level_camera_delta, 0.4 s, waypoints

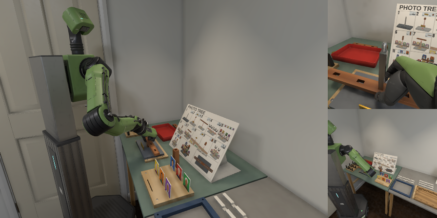R -110 489 1001, -17 87 46, 94 1 34, 14, tips 15 26 124, 15 64 125, 6 45 63, -11 44 55. Base. Camera 558, -1 28 96, 100 3 0

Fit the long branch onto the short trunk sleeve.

R500501499500500500487t503530488i506470487r500500500 B500500500
